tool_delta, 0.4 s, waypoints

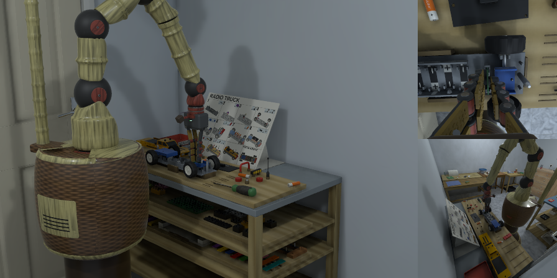R -56 611 2129, 0 100 -1, 69 0 -73, 10. Camera 697, 0 25 97, 100 1 0

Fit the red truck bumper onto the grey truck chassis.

R493444459500500527540
